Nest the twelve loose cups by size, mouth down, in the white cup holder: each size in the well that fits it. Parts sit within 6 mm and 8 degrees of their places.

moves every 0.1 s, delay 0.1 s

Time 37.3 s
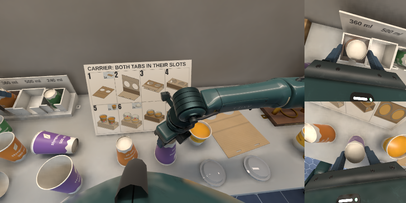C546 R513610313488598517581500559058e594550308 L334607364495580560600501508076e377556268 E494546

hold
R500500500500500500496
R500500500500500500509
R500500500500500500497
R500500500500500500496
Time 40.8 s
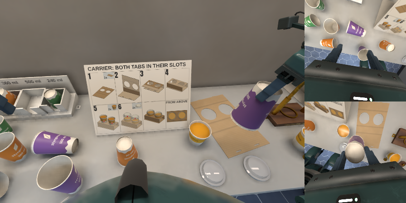C546 R575564321488598517581500558055e631535260 L407564304499599515600500510076e365539242 E494546

B500507500
B500510500
B500512500
B499515500
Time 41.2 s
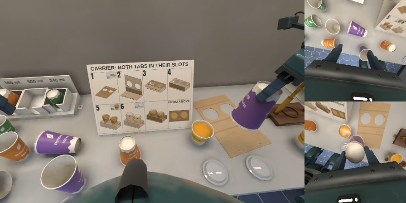C546 R575564321488598517581500558055e631535260 L407564304499599515600500510076e365539242 E494546

B499518500
B499521500
B499523499
B499526499
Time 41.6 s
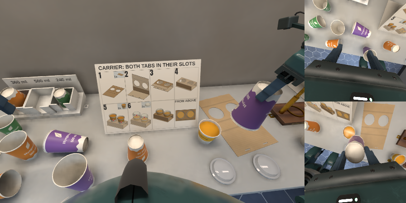C546 R575564321488598517581500558055e633535261 L407564304499599515600500510076e367539242 E494546

B499528500
B499530500
B499532499
B499533499
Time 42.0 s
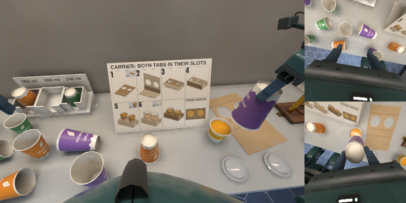C546 R575564321488598517581500558055e633535261 L407564304499599515600500510076e367539242 E494546

B499535500
B499536500
B499538499
B498539499
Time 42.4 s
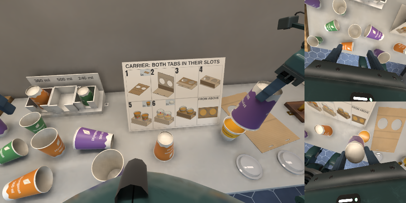C546 R575564321488598517581500558055e631535260 L407564304499599515600500510076e365539242 E494546

B498540499
B498540500
B499540500
B499540499
